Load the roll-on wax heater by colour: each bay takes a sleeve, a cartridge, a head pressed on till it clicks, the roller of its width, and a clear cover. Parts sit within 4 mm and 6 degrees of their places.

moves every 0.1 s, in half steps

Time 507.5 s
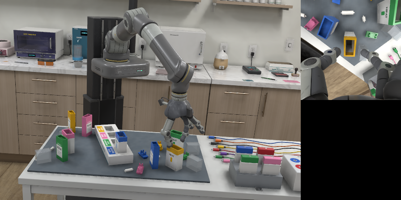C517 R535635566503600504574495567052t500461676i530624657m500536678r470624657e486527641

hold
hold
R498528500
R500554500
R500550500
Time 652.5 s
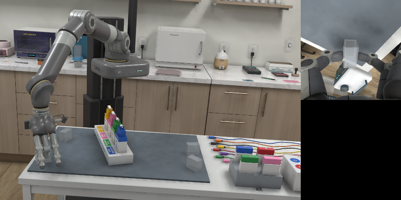C517 R401659562502600497549496413029t500471657i530621660m500524660r470624658e426532640

Rt500504498i500493506m500493497
R500494500t500505499i500492506m500493498r500492506
R500484500i500494504m500493498r500492506
R512470505500506500500t500505499i500495503r500492506
R529460514498520500500i500493504r500492505
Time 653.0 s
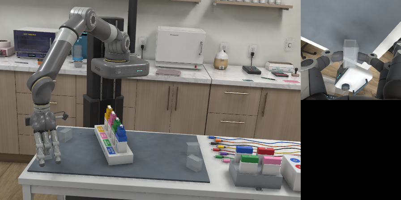C517 R403655563502600496545496411027t500472658i530610669m500523660r470612667e426529641

R548454524498534500500i500492505m500492497r500492505
R564452531498544502500i500492505r500492505
R571452534498548502500i500493504r500492505
R573452536498550502500r500492505
R573452536498550502500
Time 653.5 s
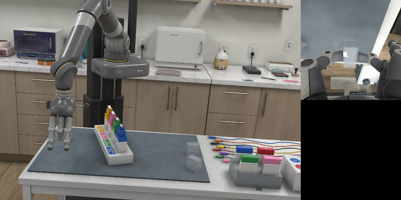C517 R421641572498600492502492400027t500472658i530600674m500523660r470600674e442509648

R573454536498550502500i500497501
R571456534498550502500
R571454534498550502500
R573454534500550502500i500497501r500500499
R573454534500550504500
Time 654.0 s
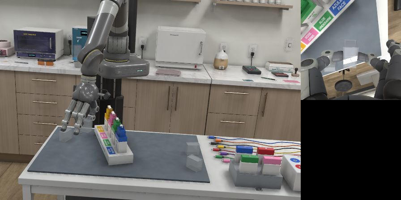C517 R441629581492599492455489411027t500472658i530596676m500523660r470597676e463495658

R573456534500550504500
R573456534500550504500r500497501
R571456534502550504500
R573456534502550504500
R573462534502550504500
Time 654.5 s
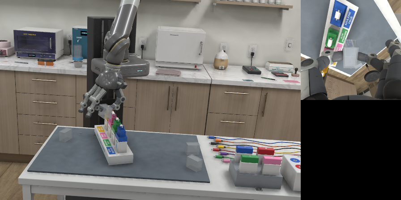C517 R462616591486599496419486443027t500472658i530595676m500523660r470595676e482488670

R572470532502550504500
R560492527502542504500
R539520517502526502500
R519530508502512502500
hold
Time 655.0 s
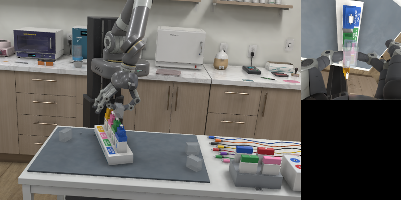C517 R473618596482598501407484467027t500472658i530595676m500523660r470595676e492490674

R500502500500500500500
hold
hold
R500508500500502498500
R498516500
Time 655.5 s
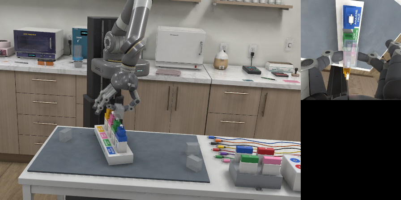C517 R473619596483599501407484468027t500472658i530595676m500523660r470595676e492490674

R500524500
R502528498
R502522498498500500500
R500514500
R496506502
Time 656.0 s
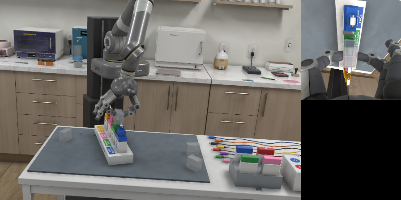C517 R473624596483599501407484468027t500472658i530595676m500523660r470595676e494493671

R494502503500500498500
R494506501499500488500
R492510501498500480500
R492516501498500482500
R496520500497500490500
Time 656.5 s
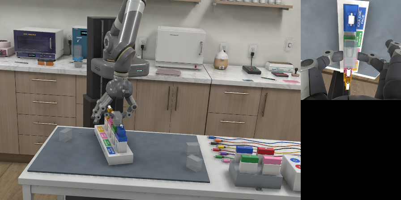C517 R471627596495600499405495468027t500472658i530595676m500523660r470595676e486491669

R502522500498500496500
R502520500500500498500
R498512500
hold
hold
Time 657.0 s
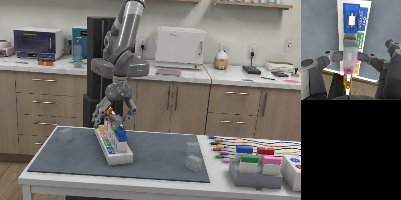C517 R472631596496600499405496468027t500472658i530595676m500523660r470595676e485493667

hold
R500498500t500502499m500496498
Rt500500499m500499500
R500496500t500498500m500501500
R500492500t500497500m500503500
R500476500t500496500m500504500
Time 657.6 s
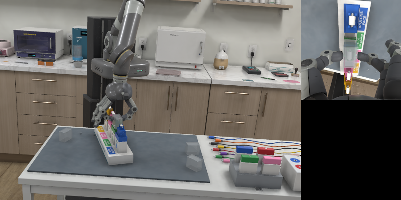C517 R472629596496600499405496468032t500470658i530595676m500525660r470595676e485492667

R502458500t500492500i500508496m500509500r500509496
R512438497500498500500i500519490m500509500r500517491
R529432490500496500500t500495500i500520488r500517491
R560450479500492500500t500498500i500517489r500516489
R585476469502488500500i500512491r500514489
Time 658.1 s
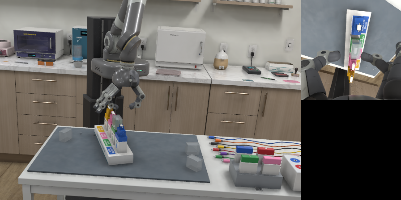C517 R481615593497600498407496464048t500463657i530617664m500534660r470614665e486487674

R595502464502486500500i500509492r500511491
R597520464500486500500r500508494
R597526466500486500500i500503497r500504497
R595528466500486500500
R595530466498486500500i500505496
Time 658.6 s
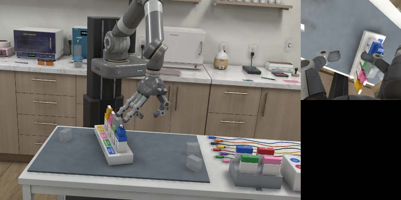C517 R508621583496600499413496452048t500463657i530621660m500534660r470623659e498498667

R595528468498486498500i500505496r500501498
R595528468498486498500
R593528466500486500500r500504497
R593528466500486500500r500503497
R593530466498486498500r500504496
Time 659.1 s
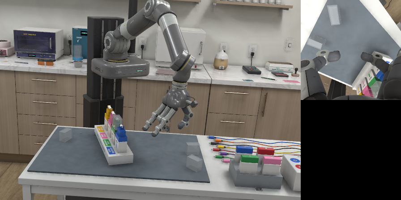C517 R534628573496600499420496440048t500463657i530623658m500534660r470623658e508515660

R591538468498486498500
R585546469498488498500r500501499
R574564474498490498500
R558576479498490498500
R533572487
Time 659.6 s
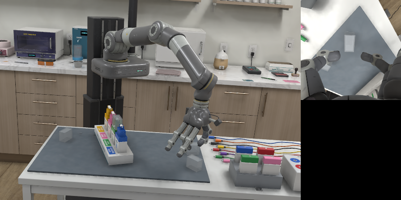C517 R555645566496600498427496432048t500463657i530623658m500534660r470625657e516541652

R513558491
R500530496
R498508498
hold
R500500502500500500500
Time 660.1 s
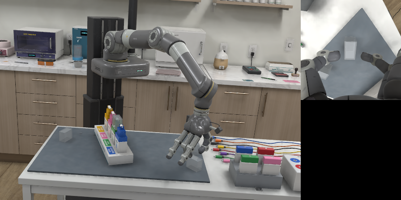C517 R555651566497600497427496432048t500463657i530623658m500534660r470625657e516547650

R500500500
hold
R498504500
R498524502
R500544502
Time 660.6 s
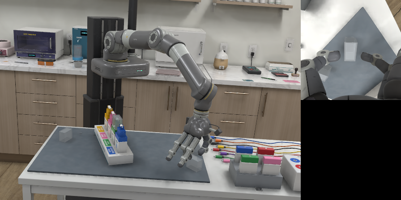C517 R555654566497600498427496432048t500463657i530623658m500534660r470625657e516549650

R500540500
R500522500
R500508500
hold
hold
hold
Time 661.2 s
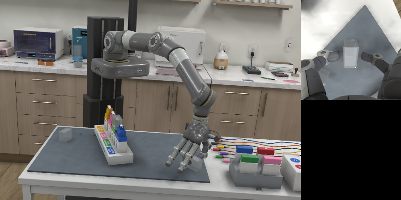C517 R555659566497600498427496432048t500463657i530623658m500534660r470625657e516553649

Rt500504501m500496500
Rt500505501m500495500
Rt500504500m500495500
Rt500503500m500495500
Rt500506500m500495500
Rm500495500
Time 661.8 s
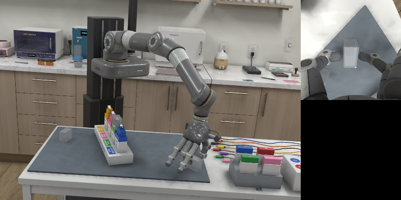C517 R555659566497600498427496432036t500468658i530623658m500527660r470625657e516553649

Rm500495500
Rt500503500m500495500
Rt500499499m500499499
Rt500500498i500500499m500497498r500498502
Rt500502498i500496503m500494497r500493506
Rt500504498i500492506m500493497r500493506
